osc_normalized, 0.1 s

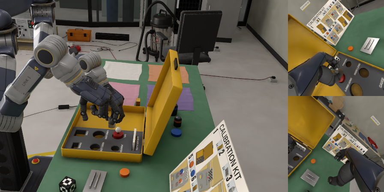R 481 -471 292, 0 0 -100, 100 0 0, 62, tips 15 8 125, 23 85 125, 6 85 125, -10 40 66, -22 39 60. L 483 -249 133, -1 0 -100, -86 50 0, 20, tips 15 -31 124, 24 -63 125, 5 -69 125, -10 -43 56, -22 -41 51. Base. Camera 622 -1152 771, -1 87 -50, 100 5 6

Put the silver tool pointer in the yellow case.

[0.000, 0.000, 0.000, 0.000, 0.000, 0.000, -0.29, 0.000, 0.000, 0.000, 0.000, 0.000, 0.000, 0.000, 0.000, 0.000, 0.000, 0.000, 0.000, 0.000, 0.000, 0.000, 0.025, -0.078, -0.075, 0.000, 0.000, 0.000, 0.88, 0.000, 0.000, 0.000, 0.000, 0.000, 0.000, 0.000, 0.000, 0.000, 0.000, 0.000, 0.000, 0.000, 0.000, 0.000, 0.000, 0.000, 0.000]
